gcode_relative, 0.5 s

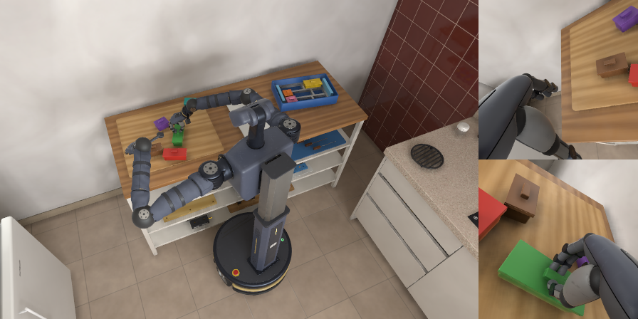R 623 119 67, 0 0 -100, 60 80 0, 12, tips 16 35 123, 23 62 124, 6 62 124, -10 40 65, -21 39 58. L 418 414 242, 0 0 -100, -99 -15 0, 96, tips 15 12 123, 21 -106 124, 4 -106 125, -13 -107 122, -28 -104 102. Base. Camera -690 633 1572, 49 -36 -79, -58 -81 1

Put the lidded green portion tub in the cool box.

T1 G91 G1 X0.3 Y-0.5 Z28.7 A0.0 B0.0 C0.0 S0.0
T1 M100 (thumb) 0.9 8.4 -3.7
T1 M100 (index) -1.3 -6.5 -1.7
T1 M100 (middle) -0.7 -5.7 -2.2
T1 M100 (ring) 0.1 -0.1 -4.3
T1 M100 (little) 1.0 1.1 -2.5
